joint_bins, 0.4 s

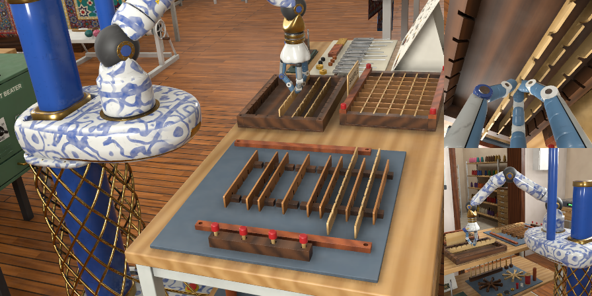R joints -57 50 -9 85 12 47 43, 392 417 60, -3 1 -100, 100 0 -3, 0, tips 0 -10 147, 6 4 146, -5 4 146. Torso joints 579. Base. Camera 871 -1140 671, -39 81 -44, 92 38 -12

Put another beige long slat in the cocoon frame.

128 132 129 128 128 125 128 15 128 128 128 128 128 128 128 128 128 128 128 128 128
